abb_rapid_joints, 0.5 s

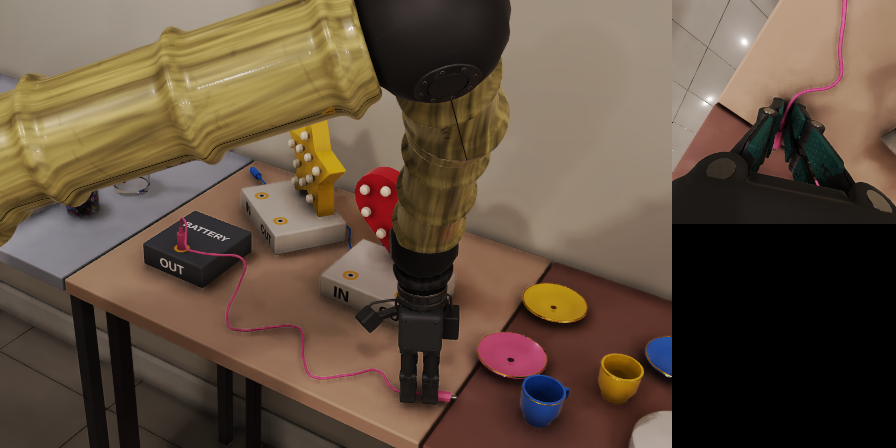R joints 145 58 -11 109 -80 -38 98, 555 -628 21, 2 -8 -100, 96 27 0, 13. Torso joints 658. Camera -335 -832 819, 80 31 -52, 39 -92 5
MoveAbsJ [145.1,58.0,-10.7,109.0,-79.8,-38.0,97.9], vmax, fine, tool0;
g_MoveTo 13.3;
Set_torso [658.5];

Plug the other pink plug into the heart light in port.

MoveAbsJ [142.9,56.9,-8.1,107.5,-76.3,-42.9,90.0], vmax, fine, tool0;
g_MoveTo 0.0;
